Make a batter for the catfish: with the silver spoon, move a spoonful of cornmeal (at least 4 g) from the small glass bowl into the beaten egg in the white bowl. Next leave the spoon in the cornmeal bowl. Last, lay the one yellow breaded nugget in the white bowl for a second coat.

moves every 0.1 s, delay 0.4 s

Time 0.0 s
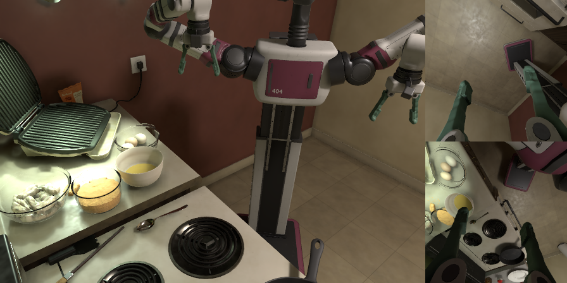C533 R489591490500600500599500487100e452563529 L635615458500600500401500513100e677545498

hold
R499500499
R497501493498501499500
R493503483495502498500
R489505472493504497500e494513489
R484508461491506497500e495514489
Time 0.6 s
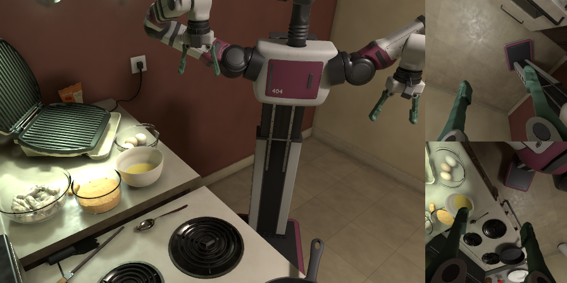C533 R489591490500600500599500487100e452563529 L635615458500600500401500513100e677545498

R479512454490509496500e493524481
R475517447489511495500e493532475
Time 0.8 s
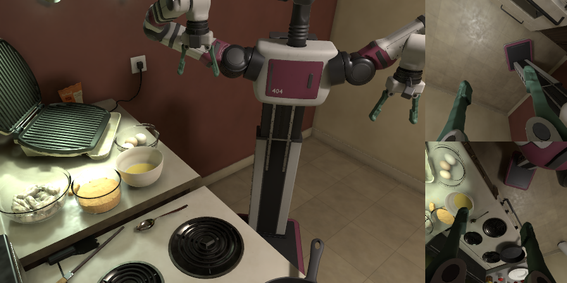C533 R488591488501600497599499486100e452564528 L635615458500600500401500514100e677545498

R472523442490514495500e495538472
R469531440492516495500
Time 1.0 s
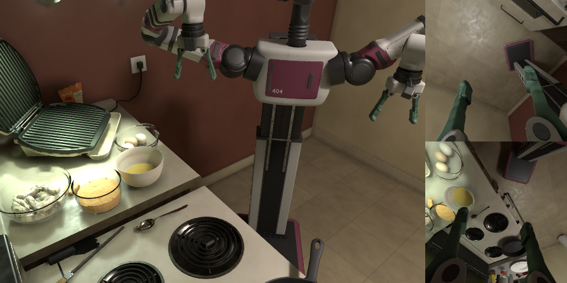C533 R485593481503600492598495482100e450567525 L635615458500600500401500514100e677546498

R468541441495518495500
R469552446498519496500
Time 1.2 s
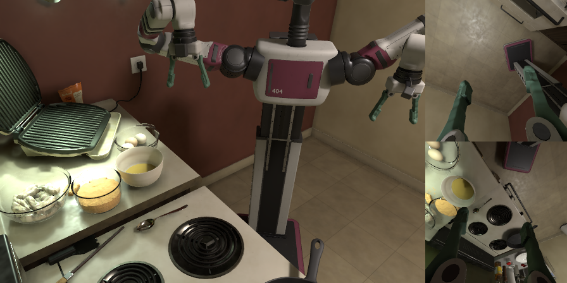C533 R480596470506598484596490476100e448573520 L635615458500600500401500514100e677545498

R472561454502519498500
R478568464506518499500
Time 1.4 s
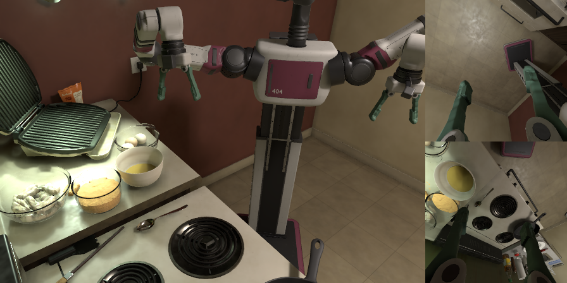C533 R474601457509597477593484466100e447581514 L635615458500600500401500514100e677546498

R485572474508516500500
R491573483510514501500
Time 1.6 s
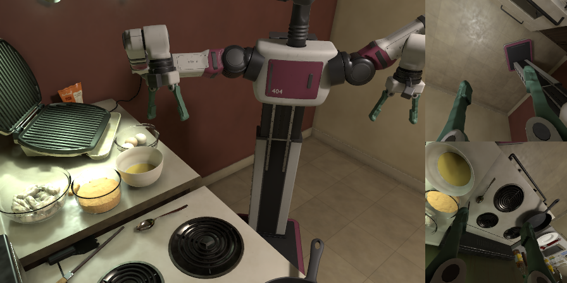C533 R467611445510596473586478454100e447591507 L635615458500600500401500513100e677546498

R498568491511511502500
R503560498511508502500
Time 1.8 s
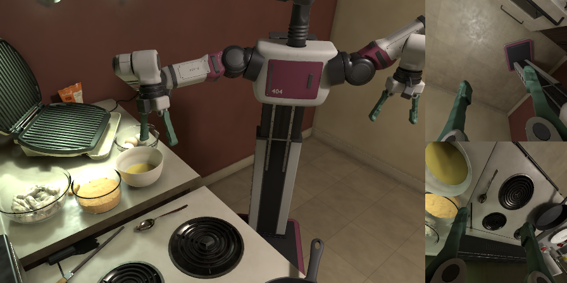C533 R461625435509597476578478442100e450602500 L635615458500600500401500514100e677546498

R505551502510506502500
R506538504508504502500
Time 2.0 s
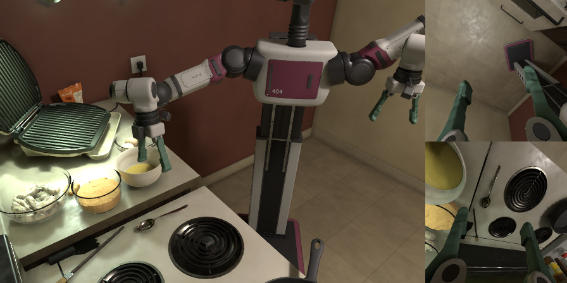C533 R458642430507598482571483432100e454611495 L635615458500600500401500514100e677546498

R505523503505502501500
R502511502
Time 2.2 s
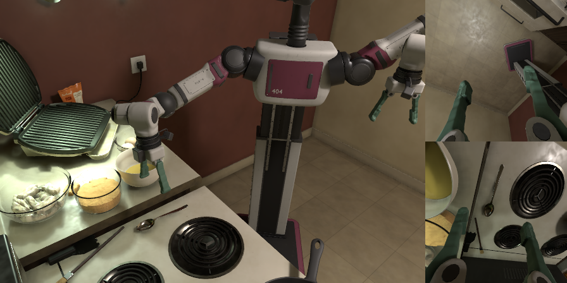C533 R458656428505599491566489426100e459619491 L635615458500600500401500514100e677546498

R500503501501500501500
hold
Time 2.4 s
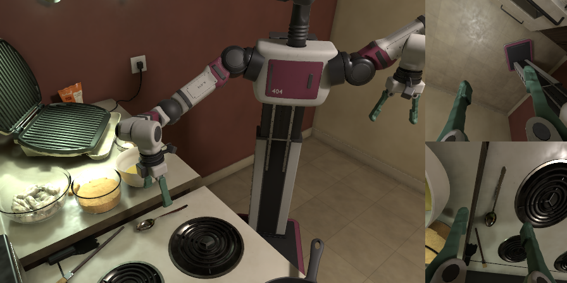C533 R459667429504600498563496422100e463624489 L635615458500600500401500514100e677545498

hold
hold
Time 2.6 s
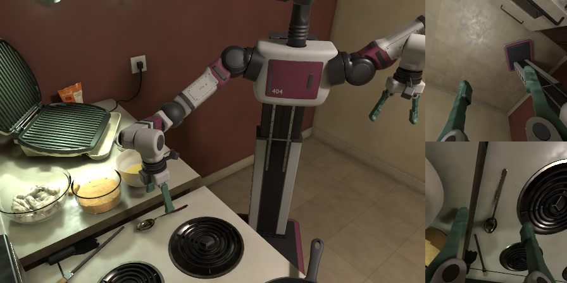C533 R460671430504600501562499422100e465627488 L635615458500600500401500514100e677545498

R500501500499500500460
R501503501500500500460
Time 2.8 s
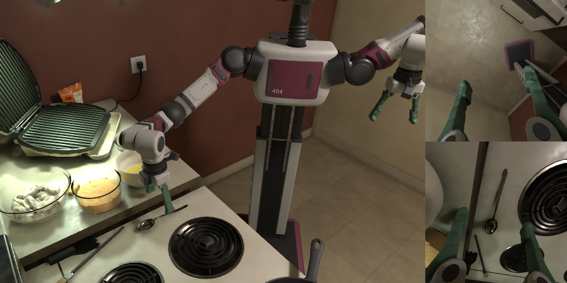C533 R460671430503600502562500422100e465627488 L635615458500600500401500514100e677545498

R502505502500500500460
R502508502500499500500
R502510503500499500460
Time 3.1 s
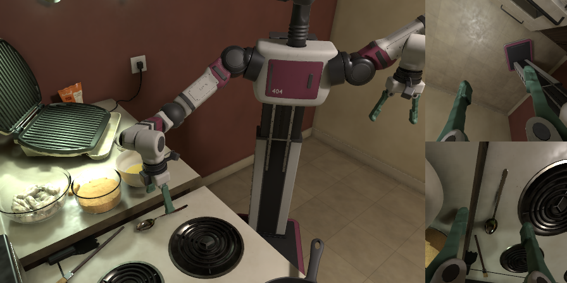C533 R460671430503600502562500422100e465627487 L635615458500600500401500514100e677545498

R503510503501499500460
R503510502500500500460
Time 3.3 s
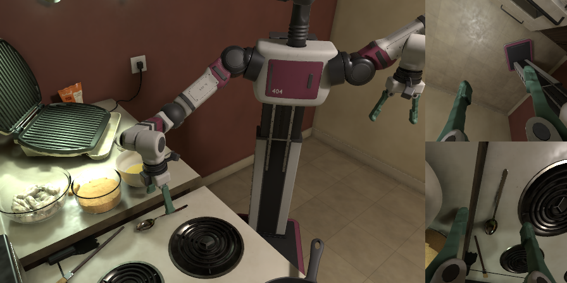C533 R460672430503600502562500422098e465627488 L635615458500600500401500514100e677545498

R502511502500500500460
R502511502
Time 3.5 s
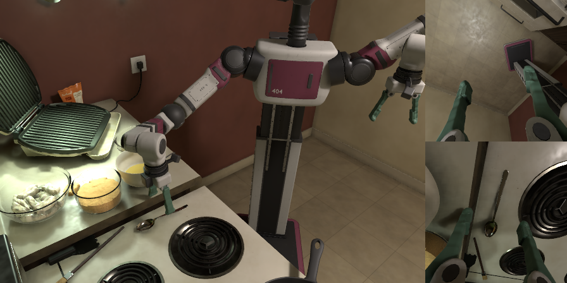C533 R461674430503600502563500422083e466628488 L635615458500600500401500514100e677545498

R501511502
R500510501
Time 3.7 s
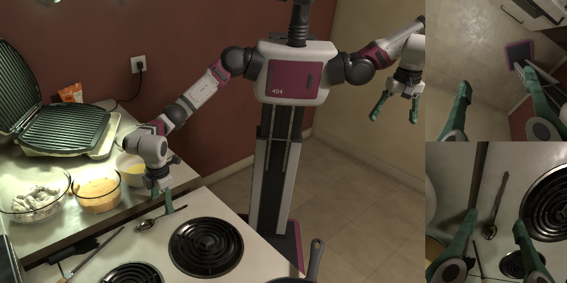C533 R462676431503600502563500422065e466630489 L635615458500600500401500514100e677546498

R500509500
R500507500
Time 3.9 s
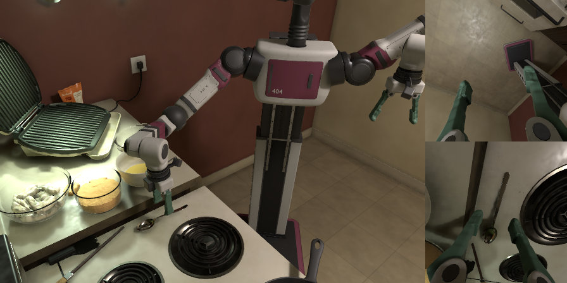C533 R462679432503600502563500422047e467631489 L635615458500600500401500514100e677546498

R500504500
hold
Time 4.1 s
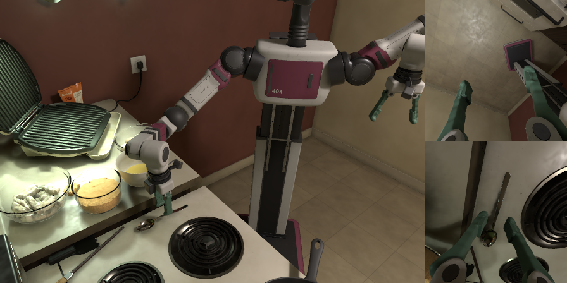C533 R462681432503600502563500422030e467632490 L635615458500600500401500514100e677546498

hold
hold
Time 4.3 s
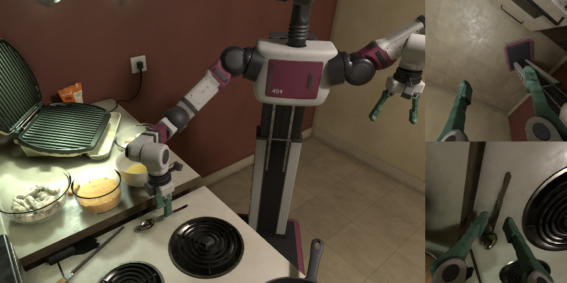C533 R462683432503600502563500422030e468633490 L635615458500600500401500514100e677546498

R500502500
R500505500
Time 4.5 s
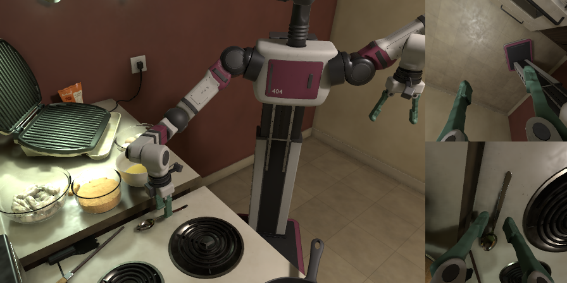C533 R462684432503600502563500422030e468633490 L635615458500600500401500514100e677546498

R501508500
R500509500
R500509500
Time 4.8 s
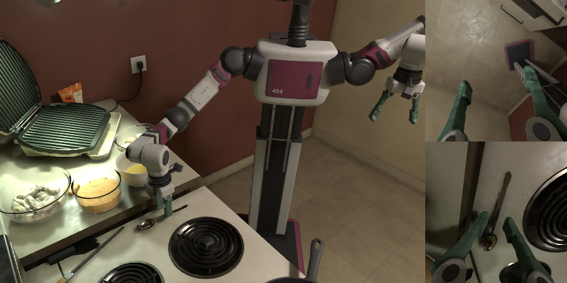C533 R462684432503600502563500422030e468633490 L635615458500600500401500514100e677545498

R500508500
R500506500
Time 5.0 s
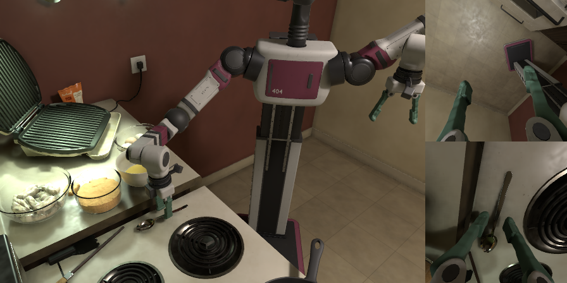C533 R462685432503600502563500422030e469633490 L635615458500600500401500514100e677545498

R500503500
hold
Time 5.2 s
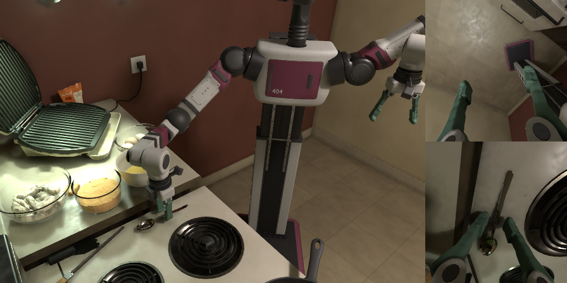C533 R462688432503600502563500422030e469634490 L635615458500600500401500514100e677545498

hold
R500500500500500500470
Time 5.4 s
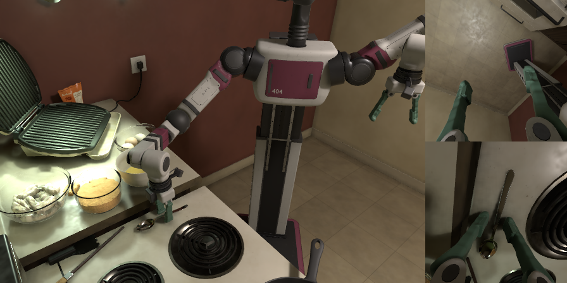C533 R462689432503600502563500422030e470635490 L635615458500600500401500514100e677545498

hold
hold
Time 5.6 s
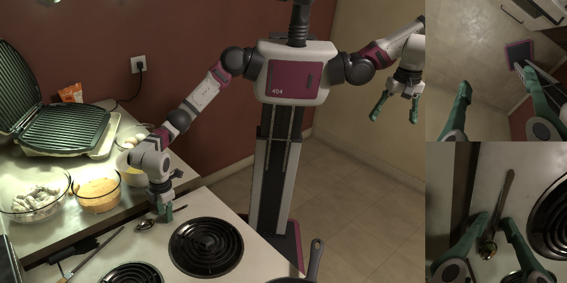C533 R462690432503600502563500422030e470635490 L635615458500600500401500514100e677545498

hold
hold
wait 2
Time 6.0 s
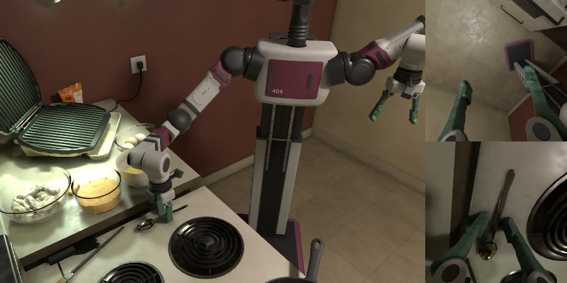C533 R462690432503600502563500422027e470635490 L635615458500600500401500514100e677545498

hold
hold
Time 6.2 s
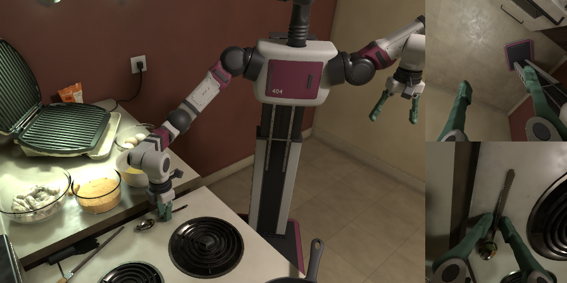C533 R462690432503600502563500422011e470635490 L635615458500600500401500514100e677545498

hold
R500497500
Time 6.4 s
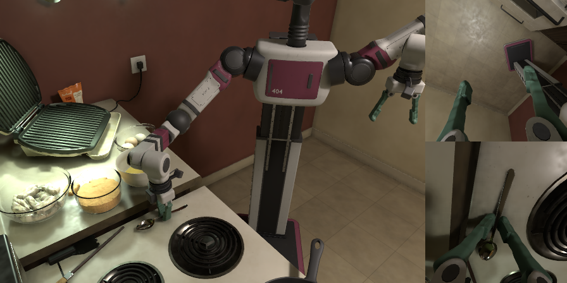C533 R462690432503600502563500422007e470635490 L635615458500600500401500514100e677545498

R499494500
R498490500
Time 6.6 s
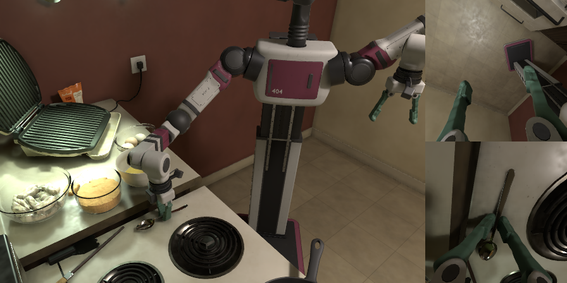C533 R462690432503600502563500422006e470635490 L635615458500600500401500514100e677545498

R498484499500500499500
R497480499500501499500
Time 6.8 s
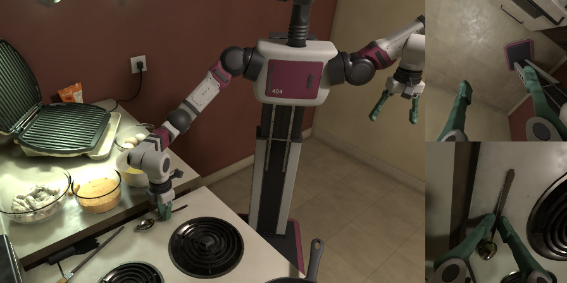C533 R462690432503600502563500422006e470635490 L635615458500600500401500514100e677545498

R497479499
R498483499
